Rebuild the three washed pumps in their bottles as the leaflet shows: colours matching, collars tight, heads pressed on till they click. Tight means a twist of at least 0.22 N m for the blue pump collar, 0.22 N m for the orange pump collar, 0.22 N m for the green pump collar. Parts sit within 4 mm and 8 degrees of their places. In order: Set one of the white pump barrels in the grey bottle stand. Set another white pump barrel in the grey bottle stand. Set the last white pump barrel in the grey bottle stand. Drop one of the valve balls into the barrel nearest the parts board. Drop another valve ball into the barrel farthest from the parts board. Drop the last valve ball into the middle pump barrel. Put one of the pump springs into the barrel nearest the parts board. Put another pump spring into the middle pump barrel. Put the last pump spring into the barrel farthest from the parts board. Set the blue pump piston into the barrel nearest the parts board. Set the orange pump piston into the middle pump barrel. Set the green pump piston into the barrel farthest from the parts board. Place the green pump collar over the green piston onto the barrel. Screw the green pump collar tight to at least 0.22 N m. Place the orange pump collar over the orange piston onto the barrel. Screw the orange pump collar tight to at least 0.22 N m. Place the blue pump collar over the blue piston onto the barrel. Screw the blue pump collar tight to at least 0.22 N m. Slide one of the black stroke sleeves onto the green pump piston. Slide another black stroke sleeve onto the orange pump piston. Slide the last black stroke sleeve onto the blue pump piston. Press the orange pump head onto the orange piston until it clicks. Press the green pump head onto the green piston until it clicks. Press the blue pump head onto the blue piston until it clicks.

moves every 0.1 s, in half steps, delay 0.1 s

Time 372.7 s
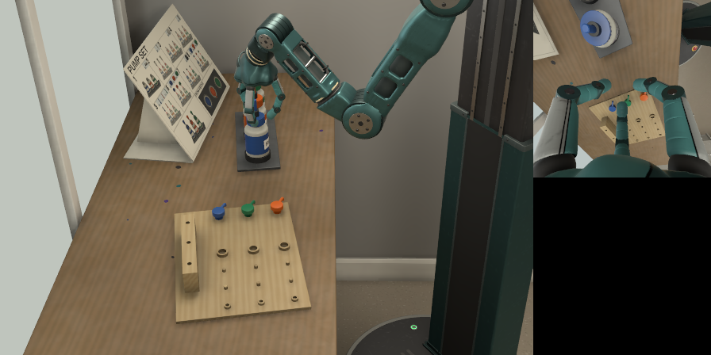C534 R481727647500600501566501425039t500472653i524514653m476514653e543712617

R519552417498488499500
R519552417499488502500
R519554417499488502500
R518556421498488499500
R517558430498490499500
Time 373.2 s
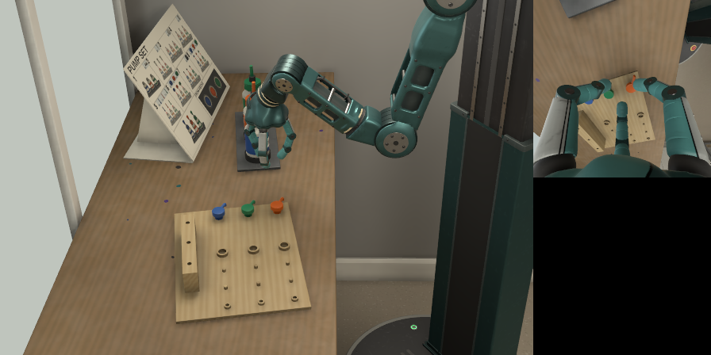C534 R486742624500600500575500433039t500472653i524514653m476514653e558717608

R511550456500494500500
R505538476499496502500
R502524491
R501512498
hold
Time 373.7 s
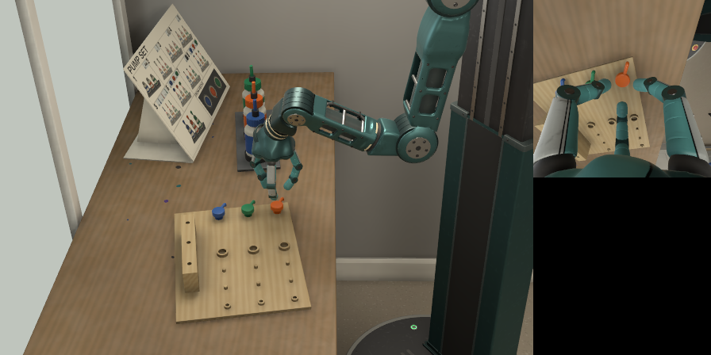C534 R488752615500600500578500437039t500472653i524514653m476514653e564718607

R500500500
hold
hold
R500500500
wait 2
R501516498
R501532498
R501538498
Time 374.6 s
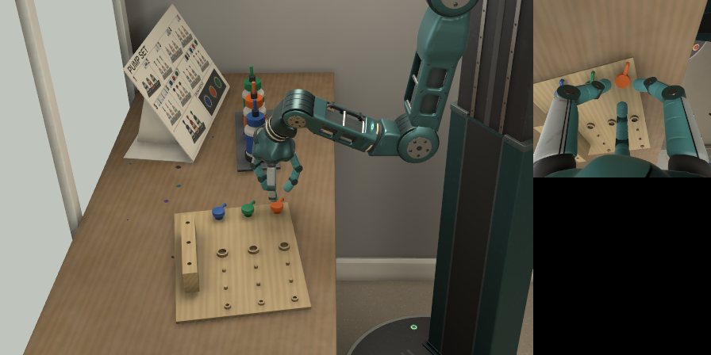C534 R488755615500600500578500437039t500472653i524514653m476514653e565718607

R501536498
R500528500500500500500
R500520500
R500514500
R500510500
